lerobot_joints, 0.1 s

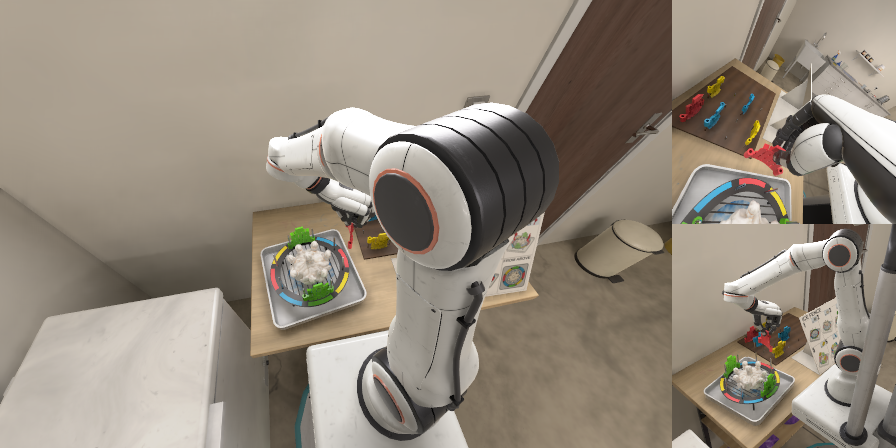R joints -21 7 117 -66 95 104, 485 5 1060, 1 -8 -100, -11 -99 8, 2, tips 21 54 177, 34 78 178, 9 77 179, -15 60 80, -31 59 72. Torso joints 573. Base. Camera 16 143 1634, 62 -12 -77, -18 -98 0
{"j1.pos": -21.0, "j2.pos": 7.4, "j3.pos": 117.0, "j4.pos": -66.1, "j5.pos": 95.3, "j6.pos": 103.7, "grip.pos": 1, "thumb_x.pos": 21.4, "thumb_y.pos": 54.3, "thumb_z.pos": 176.7, "index_x.pos": 34.3, "index_y.pos": 77.7, "index_z.pos": 178.0, "middle_x.pos": 9.2, "middle_y.pos": 77.0, "middle_z.pos": 178.5, "ring_x.pos": -14.6, "ring_y.pos": 60.1, "ring_z.pos": 79.9, "little_x.pos": -31.1, "little_y.pos": 59.2, "little_z.pos": 72.1, "t1.pos": 573.1, "forward.pos": 0.0, "left.pos": 0.0, "turn_left.pos": 0.0}

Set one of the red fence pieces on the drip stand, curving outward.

{"j1.pos": -26.1, "j2.pos": 3.2, "j3.pos": 122.1, "j4.pos": -66.1, "j5.pos": 90.5, "j6.pos": 102.6, "grip.pos": 0, "thumb_x.pos": 23.0, "thumb_y.pos": 70.2, "thumb_z.pos": 171.0, "index_x.pos": 32.2, "index_y.pos": 70.5, "index_z.pos": 175.3, "middle_x.pos": 8.8, "middle_y.pos": 68.9, "middle_z.pos": 174.4, "ring_x.pos": -14.9, "ring_y.pos": 60.5, "ring_z.pos": 79.9, "little_x.pos": -30.5, "little_y.pos": 59.2, "little_z.pos": 71.9, "t1.pos": 573.1, "forward.pos": 0.0, "left.pos": 0.0, "turn_left.pos": 0.0}
